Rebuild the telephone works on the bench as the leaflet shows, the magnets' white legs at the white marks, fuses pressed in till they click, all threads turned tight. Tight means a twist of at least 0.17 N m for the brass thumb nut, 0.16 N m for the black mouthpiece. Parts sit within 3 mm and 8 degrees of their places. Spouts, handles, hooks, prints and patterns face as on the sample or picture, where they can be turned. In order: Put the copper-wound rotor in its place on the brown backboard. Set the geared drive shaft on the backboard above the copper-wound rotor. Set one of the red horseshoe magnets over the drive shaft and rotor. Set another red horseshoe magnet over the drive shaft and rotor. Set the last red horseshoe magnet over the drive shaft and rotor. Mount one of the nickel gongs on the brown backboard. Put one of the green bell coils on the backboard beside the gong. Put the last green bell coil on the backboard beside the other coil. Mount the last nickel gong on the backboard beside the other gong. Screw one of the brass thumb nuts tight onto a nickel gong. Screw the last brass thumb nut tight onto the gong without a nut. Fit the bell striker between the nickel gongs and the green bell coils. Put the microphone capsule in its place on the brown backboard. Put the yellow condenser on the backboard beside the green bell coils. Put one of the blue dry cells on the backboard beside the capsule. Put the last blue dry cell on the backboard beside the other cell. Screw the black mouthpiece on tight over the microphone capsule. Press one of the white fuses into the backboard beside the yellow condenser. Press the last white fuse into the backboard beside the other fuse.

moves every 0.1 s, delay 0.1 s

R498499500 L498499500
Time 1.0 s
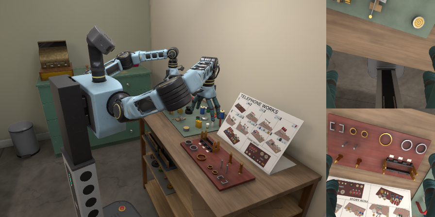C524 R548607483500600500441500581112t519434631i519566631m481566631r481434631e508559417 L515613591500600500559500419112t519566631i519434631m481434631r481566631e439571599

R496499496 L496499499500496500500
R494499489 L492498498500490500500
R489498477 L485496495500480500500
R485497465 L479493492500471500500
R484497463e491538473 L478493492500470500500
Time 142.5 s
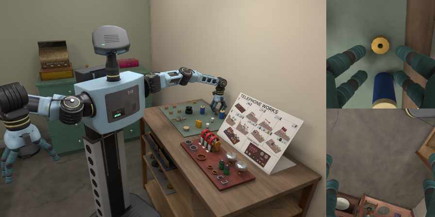C524 R400604387500600500568500574112t519434631i519566631m481566631r481434631e344569435 L601671622500600500596500527035t519525631i519475631m481475631r481526631e532596594

L499501498
L499504498
L499508498
L500511499
L499513500
L500512500
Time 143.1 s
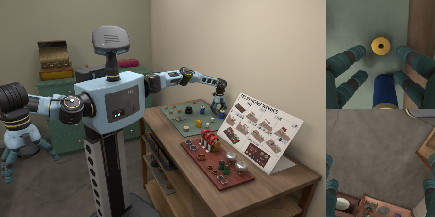C524 R400604387500600500568500574112t519434631i519566631m481566631r481434631e344569435 L601673622500600500596500527035t519525631i519475631m481475631r481526631e533596594

L499508501501500500500
hold
L499501500
Lt500494500i500506500m500505500r500494500
Lt500496499i500504499m500503499r500496499
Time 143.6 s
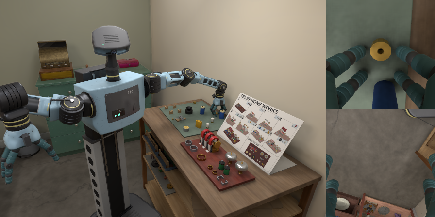C524 R400604387500600500568500574112t519434631i519566631m481566631r481434631e344569435 L601676622500600500596500527035t519525631i519475631m481475631r481526631e535597591

Lt500491497i500514496m500514496r500485496
Lt500485494i500524491m500523491r500476491
Lt500484494i500525490m500525490r500475490
Lt500485495
L499499500t500485495i500522491m500510496r500490496
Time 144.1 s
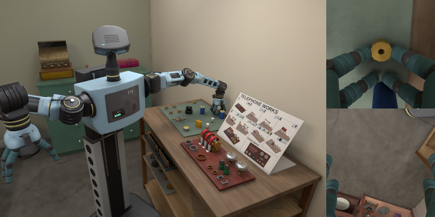C524 R400604387500600500568500574112t519434631i519566631m481566631r481434631e344570435 L601677622500600500596500527019t519518629i519483629m481493625r481506625e535597591

hold
hold
hold
L499490499
L499479499
L499464497
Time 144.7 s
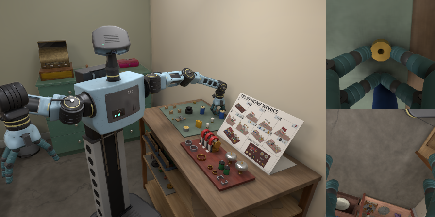C524 R400604387500600500568500574112t519434631i519566631m481566631r481434631e344570435 L601676622500600501596500527018t519517629i519483630m481494626r481506626e535597592

Re500501500 L497454496500499500500e482492519
L492448488500496500500
L486449479500494500500
L479458466500490500500
L473470455500488500500
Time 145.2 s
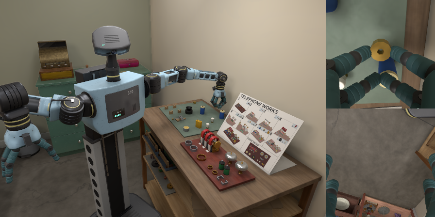C524 R400604387500600500568500574112t519434631i519566631m481566631r481434631e344570435 L599658618500600500595500530018t519517629i519483630m481494626r481506626e525594601

L469483446500485501500e471499518
L469493441499484501500e478501513
L473499436499483501500e488502507
L479501434499482501500e498500501
L485502432499482502500e509500495
